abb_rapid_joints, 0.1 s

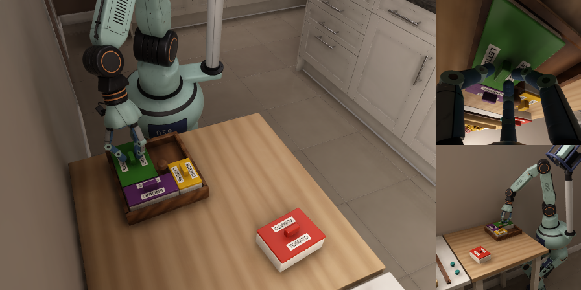R joints 30 -4 133 37 34 -157, 335 -125 85, 29 11 -95, -16 98 7, 23, tips 0 -32 147, 12 7 146, -11 7 146. Torso joints 147. Base. Camera 1048 -93 744, -71 20 -68, 27 96 0
MoveAbsJ [29.8,-3.6,132.7,36.5,34.1,-156.9], vmax, fine, tool0;
g_MoveTo 23.3;
Set_thumb [0.0,-31.8,146.5];
Set_index [12.0,7.0,146.4];
Set_middle [-11.3,6.8,146.2];
Set_torso [146.6];
Set_base [0.0,0.0,0.0];

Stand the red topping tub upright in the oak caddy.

MoveAbsJ [26.1,-5.7,129.3,29.3,36.9,-143.5], vmax, fine, tool0;
Set_thumb [0.0,-31.8,145.8];
Set_index [12.5,6.7,146.5];
Set_middle [-11.4,6.9,146.2];
Set_base [0.1,0.0,0.0];
